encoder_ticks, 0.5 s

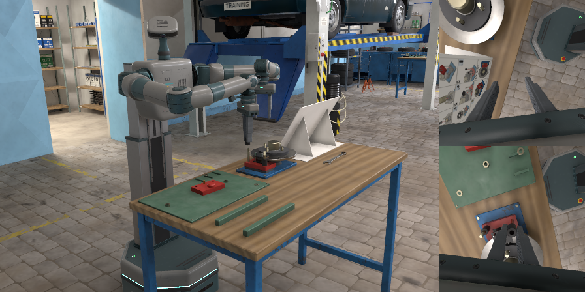R joints 85 14 -81 96 -94 98 17, 579 16 148, 0 0 -100, -90 44 0, 20. L joints 84 64 -73 132 96 -101 2, 443 318 190, 0 0 -100, -92 -40 0, 60. Torso joints 740. Base. Camera 1705 -1426 621, -65 72 -27, 75 66 -3
3014,2206,1125,3138,977,3165,2247,20,3009,2776,1218,3554,3139,904,2070,60,740,0,0,2048

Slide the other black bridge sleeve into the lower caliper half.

3006,2199,1120,3135,967,3156,2249,12,3009,2776,1218,3554,3139,904,2069,60,740,0,0,2048
